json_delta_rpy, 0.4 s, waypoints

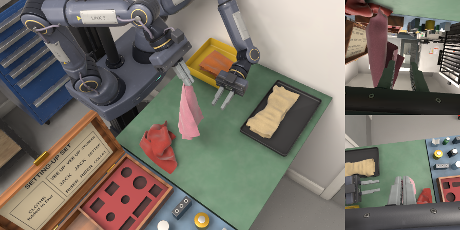R 511 -117 405, 58 -2 -82, -3 -100 0, 2. L 539 6 164, 7 -97 -21, 100 7 0, 26. Camera 889 -548 1091, -41 38 -83, 78 62 -10

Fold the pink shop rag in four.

{"right": {"position": {"x": 0.1, "y": 0.0, "z": 0.0}, "grip": 0.00}}
